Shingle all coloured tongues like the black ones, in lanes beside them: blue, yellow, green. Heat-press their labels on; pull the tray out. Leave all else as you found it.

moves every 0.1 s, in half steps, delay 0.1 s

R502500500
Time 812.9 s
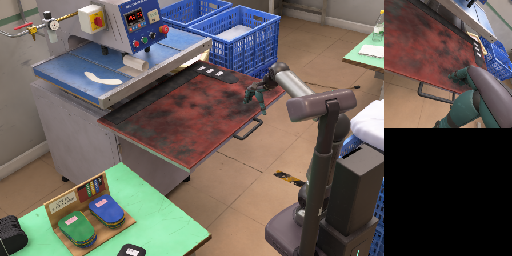C535 R554744633500600500442500582096t515488623i521606624m504606625r487607622l472604602e605699531

R502496500
R502490500e500490500
R502478500e500478500
R502466500e500464500
R502454500e500454500
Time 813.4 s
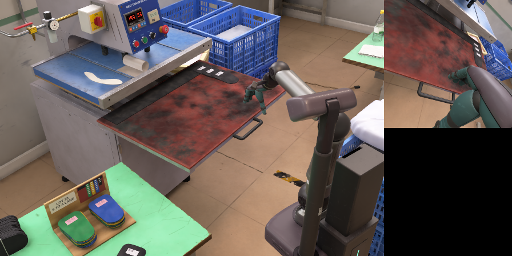C535 R554743633500600500442500582096t515488623i521606624m504606625r487607622l472604602e605698531

R502442500e500448500
R502432500e500444500
R502430500e500444500
R502436500e500444500
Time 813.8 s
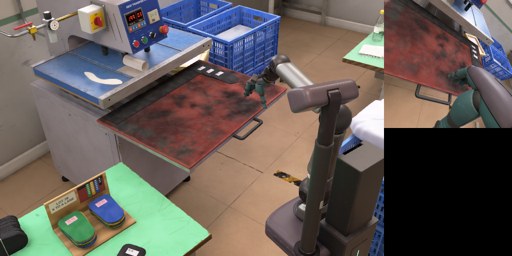C535 R554734633500600500442500582096t515488623i521606624m504606625r487607622l472604602e605690531

R502444500e500444500
R502446500e500444500
R500444500e500444500
R502442500e500444500
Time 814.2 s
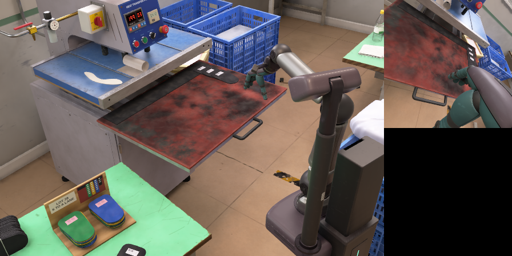C535 R554725633500600500442500582096t515488623i521606624m504606625r487607622l472604602e605681531

R502444500e500444500
R502444500e500444500
R502446500e500444500
R502444500e500444500
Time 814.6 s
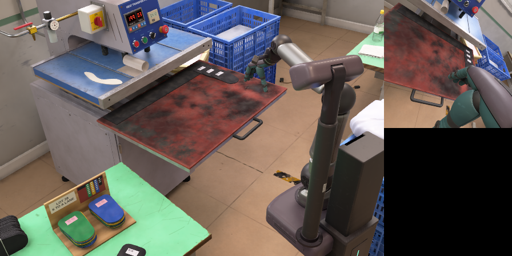C535 R554716633500600500442500582096t515488623i521606624m504606625r487607622l472604602e605672531

R502446498e500444500
R502444498e500444500
R502444498e500444500
R502444500e500444500
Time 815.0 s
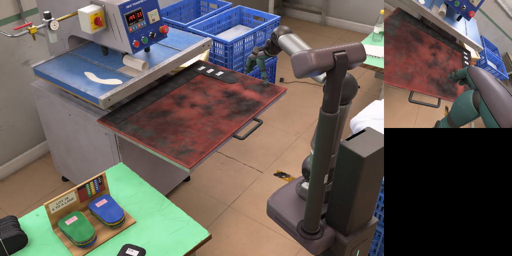C535 R554707633500600500442500582096t515488623i521606624m504606625r487607622l472604602e605663531

R502442500e500444500
R502442500e500444500
R502444500e500444500
R502444500e500444500
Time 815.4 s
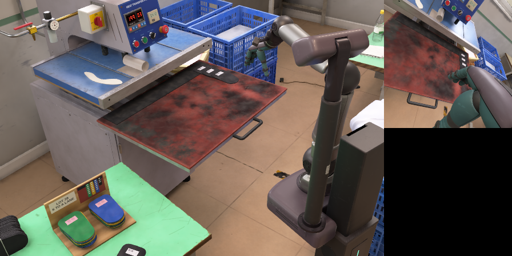C535 R554698633500600500442500582096t515488623i521606624m504606625r487607622l472604602e605654531

R502444500e500444500
R502448500e500444500
R502458500e500444500
R502470500e500458500
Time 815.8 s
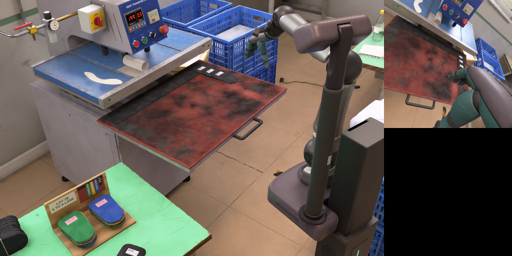C535 R554689633500600500442500582096t515488623i521606624m504606625r487607622l472604602e605645531

hold
hold
hold
hold
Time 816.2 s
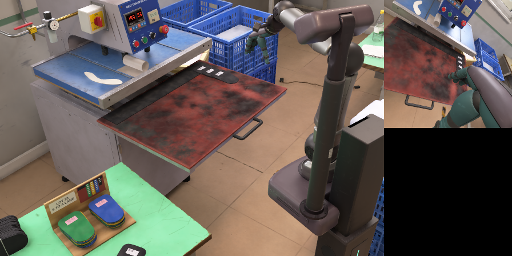C535 R554685633500600500442500582096t515488623i521606624m504606625r487607622l472604602e605640531

Rt500499500i500501500
Rt500494498i500507497m500504498r500502499
Rt499486493i500511494m500512493r500508496l500504497
Rt500481488i500519488m500515490r500516490l499511492
Rt501482486i500519486m500516488r500518487l499515488
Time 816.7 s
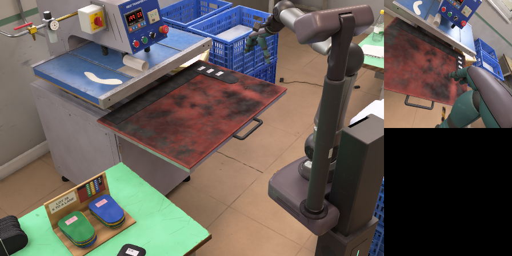C535 R554685633500600500442500582096t515479619i521612622m504614621r487612619l472605601e605640531

Rt500489489r500512491l498515486
R502498500t500495494i500508492m500509492r500507493
Rm500505496r500506495
Rr500504496l499504496
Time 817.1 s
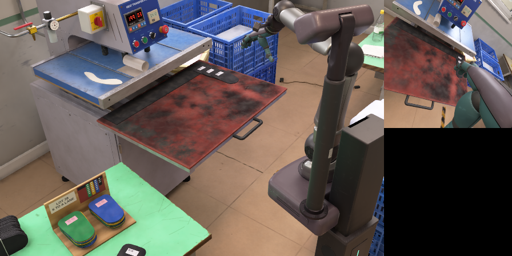C535 R554685633500600500442500582096t515464607i521629608m504628610r487627607l471620590e605640531

R499500496500492500500t500506506i500487510m500489509r500489509l501494505
R491506487500478500500t500512510r500488510l501490509
R483514475500464500500i500487510m500488509r500488509l501490509
R472522461500454500500t500510506m500493505
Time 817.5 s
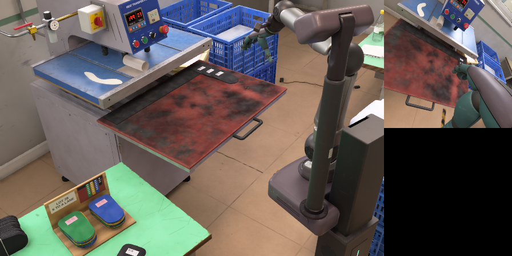C535 R553686632500600500437500578096t515472614i521619616m504620617r487620614l472611597e605640531

R463528448500450500500i500495503r500495503
R455534440500448500500t500504502i500495502m500495503r500496503
R453536436500450502500t500503502i500497502
R450538434500450502500t500501501i500498501m500499500r500498501
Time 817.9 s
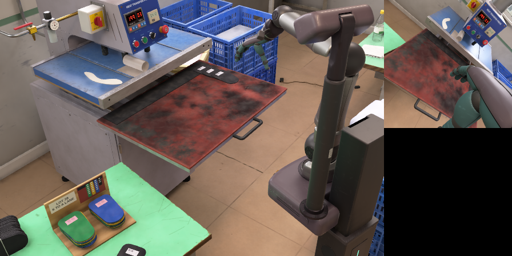C535 R547690624501600500419500558096t515480618i521612620m504613621r487614618l472610599e606640530

R450538433498450500500t500507502i500492503m500495502
R450538433498448500500t500498499i500499500m500500501
R450540433498448500500t500505501i500497501m500498501
R450540433500448500500t500513504i500495502m500497501
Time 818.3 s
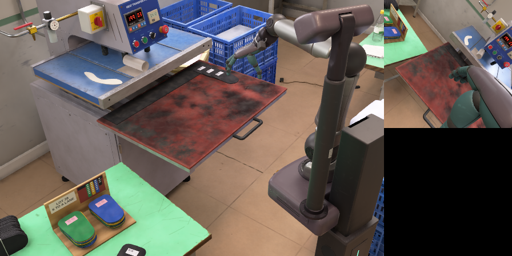C535 R539696614500600500406500533096t515483620i521608622m504611623r487612618l472610599e607640530

R450540433500450500500t500501500i500503499m500500499
R450540433500450502500t500495499m500502499
R452540432498450502500
R452538432498450500500m500502500
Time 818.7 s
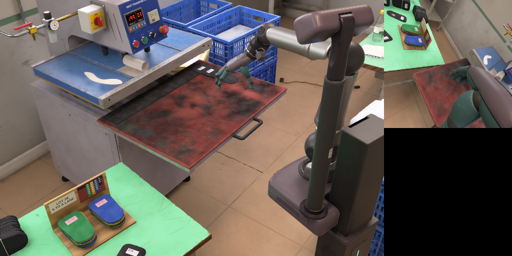C535 R530703603500600500400500505096t515485620i521610621m504611622r487612618l472610599e606640532

R450538433500450500500
R450538433500450500500
R452538434500448500500
R457534439498448500500
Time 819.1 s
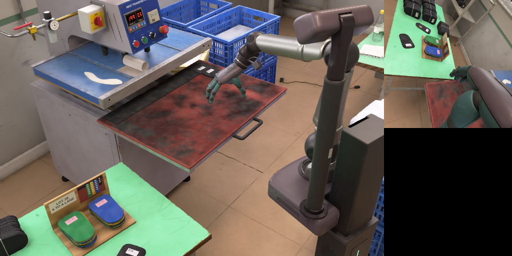C535 R522710592500600500403501477096t515482620i521611621m504612622r487612618l472610599e604639536

R464528450498448502500
R472522463498450502500
R483514475500458502500
R493508487500472500500
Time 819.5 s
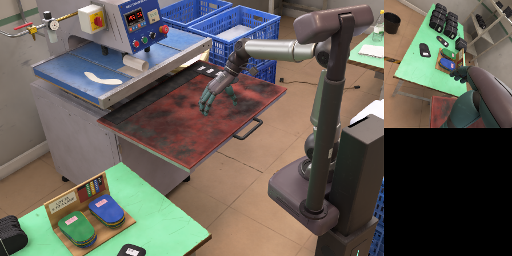C535 R515714584500600500413500450096t515482620i521611621m504612622r487612618l472610599e598639541

R499502494
hold
hold
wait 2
R504498499
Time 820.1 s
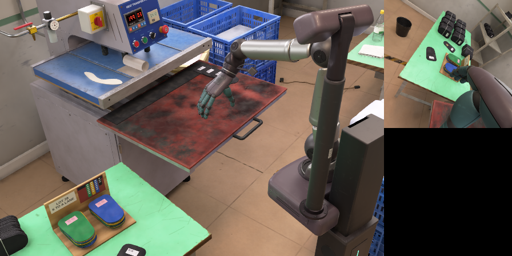C535 R515715583500600500418500443096t515482620i521611621m504612622r487612618l472610599e596640543

R506498499
hold
hold
R504498501
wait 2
B501499501
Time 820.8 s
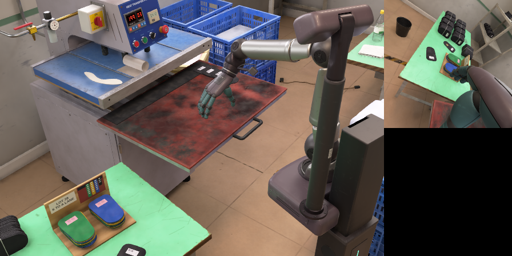C535 R515715583500600500418500443096t515482620i521611621m504612622r487612618l472610599e596640543

B506497504
B515493510
B524488516
B532484521
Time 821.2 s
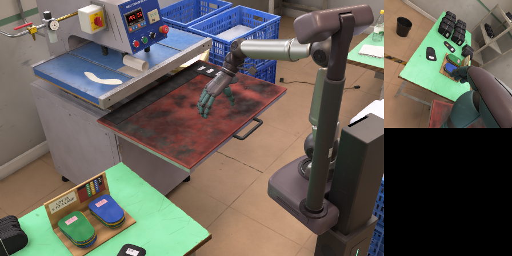C535 R514715584500600500419500442096t515482620i521611621m504612622r487612618l472610599e596640546

B538481525
B545479530
R500500500 B551476534
B556474537
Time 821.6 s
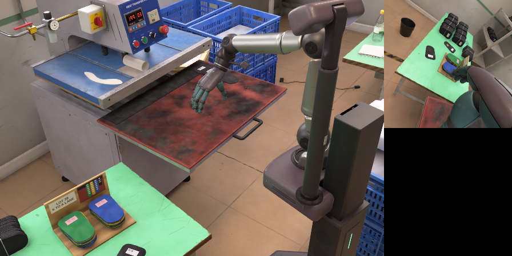C535 R507715595500600500423500436096t515482620i521611621m504612622r487612618l472610599e591640562

B560472539
B563471542
B565470543
B565469544
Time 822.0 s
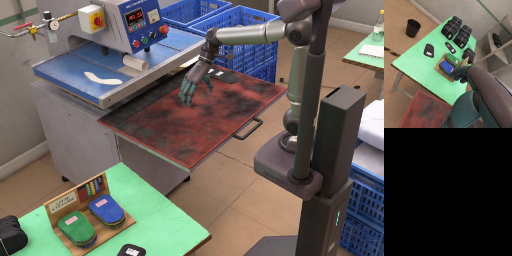C535 R495715609500600500431500428096t515482620i521611621m504612622r487612618l472610599e582640586

B565469543
B564470542
B561472540
B557474538
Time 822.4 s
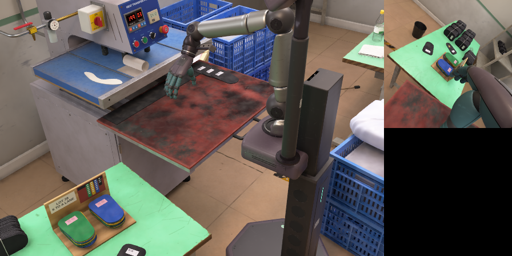C535 R479715624500600500441500419096t515482620i521611621m504612622r487612618l472610599e568640612

B552475535
B547477532
B541480527
B534484523
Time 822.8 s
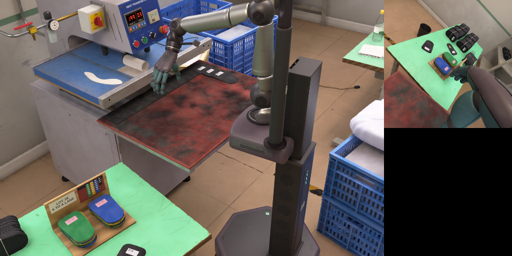C535 R464715635500600500449500414096t515482620i521611621m504612622r487612618l472610599e555640632

B526488517
B517491512
B509495506
hold
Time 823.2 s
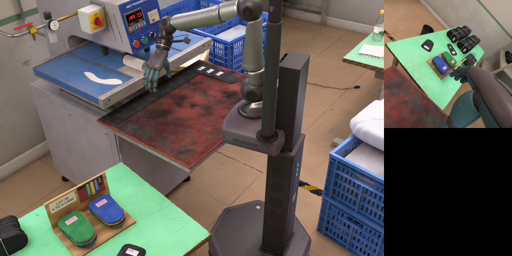C535 R456715639500600500454500411096t515482620i521611621m504612622r487612618l472610599e547640641

hold
hold
hold
hold
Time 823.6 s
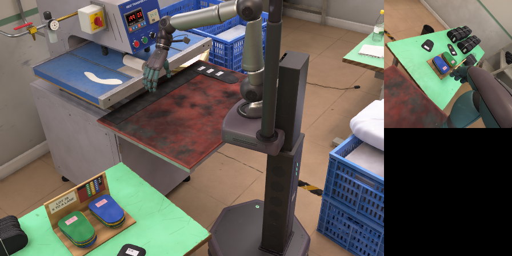C535 R456715639500600500455500411096t515482620i521611621m504612622r487612618l472610599e547640642

hold
hold
R495508487500502500500
R486520470500506500500
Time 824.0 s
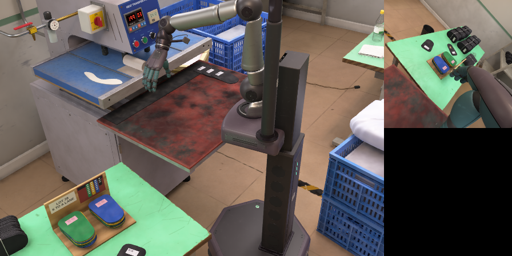C535 R456715639500600500454500411096t515482620i521611621m504612622r487612618l472610599e547640642

R473538446500508500500
R461552428500510500500
R451562410500508502500
R447570398500508502500
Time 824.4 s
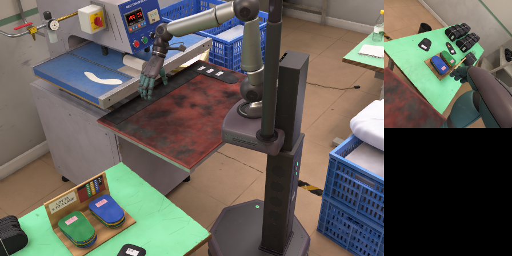C535 R451721631501600500451500413096t515482620i521611621m504612622r487612618l472610599e544640642

R444574393500508502500
R444576391500510500500
R444576391498510502500
R444574391498510502500
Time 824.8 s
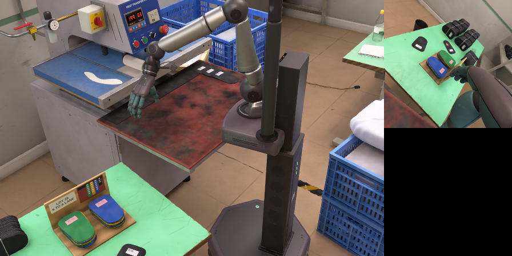C535 R442733614501600501447501415096t515482620i521611621m504612622r487612618l472610599e533642643

R444574391498510502500
R444574391500508502500
R442576391500508502500
R442576391500510502500e411548444
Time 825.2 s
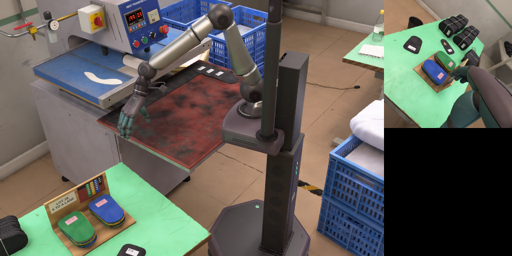C535 R432745597501600500442501418096t515482620i521611621m504612622r487612618l472610599e519646639

R441576389498510502500e416554435
R444576391498510502500
R444576391498508502500
R442576393500508502500
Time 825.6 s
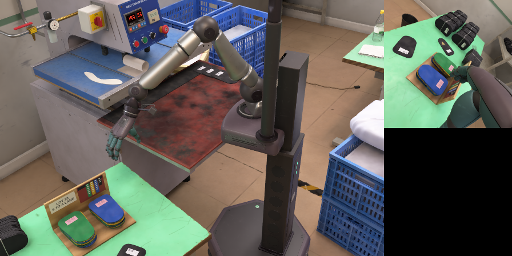C535 R422758579501600500438500421096t515482620i521611621m504612622r487612618l472610599e505654630

R445582397500510502500
R449590406500510502500
R460600431500510502500
R471606459500508502500
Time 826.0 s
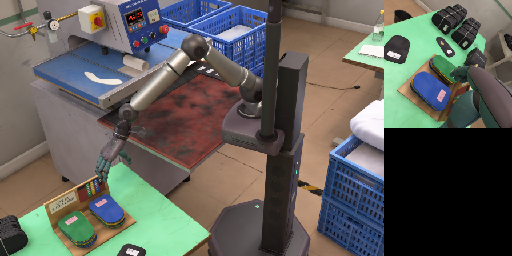C535 R413772563501600500434501425096t515482620i521611621m504612622r487612618l472610599e494666618

R484596483498510502500
R493578497498508502500
R498548502
R501522504500504502500
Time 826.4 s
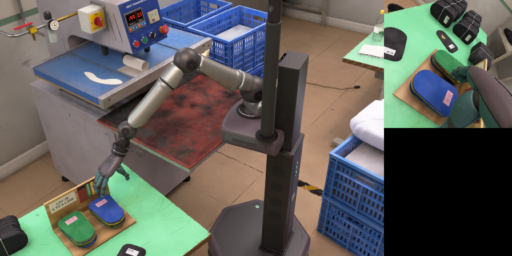C535 R410787559500600500431500428096t515482620i521611621m504612622r487612618l472610599e487677613

R502506502500502500500
hold
hold
hold
R500514492
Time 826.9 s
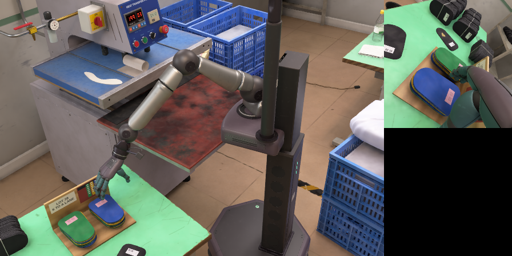C535 R410789559500600500430500429096t515482620i521611621m504612622r487612618l472610599e485679613

R498534482
R496558472
R494570471
R495564476
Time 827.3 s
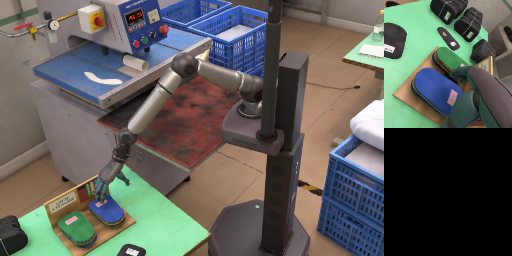C535 R409793557500600500430500429096t515482620i521611621m504612622r487612618l472610599e484682611

R499548486
R501528496
hold
hold
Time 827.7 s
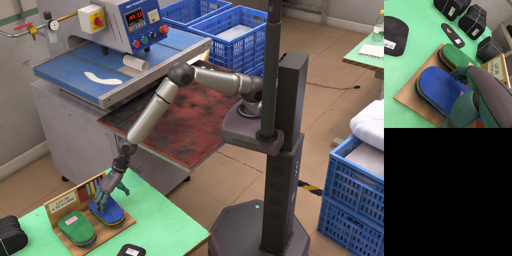C535 R408802554500600500430501429096t515482620i521611621m504612622r487612618l472610599e480690609

hold
hold
R504500499
R504502499
R502506500
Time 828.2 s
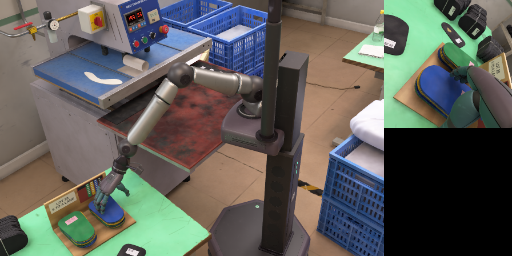C535 R408803554500600500430500429096t515482620i521611621m504612622r487612618l472610599e480690609

R502508502
R502510502
R502510502
R502510500
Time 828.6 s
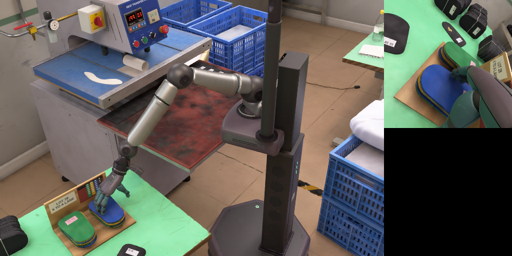C535 R408805554500600500430500429096t515482620i521611621m504612622r487612618l472610599e480691609

R502512502
R502496502
Rm500498501
Rm500497501
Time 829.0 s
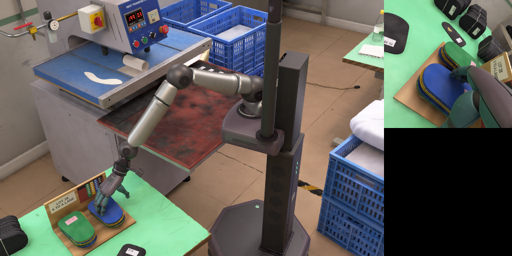C535 R408805554500600500430499429096t515482620i521611621m504614622r487612618l472610599e479692610

Rm500498501
Rm500498501
hold
R504496501
R502490500498500502500
R496486491
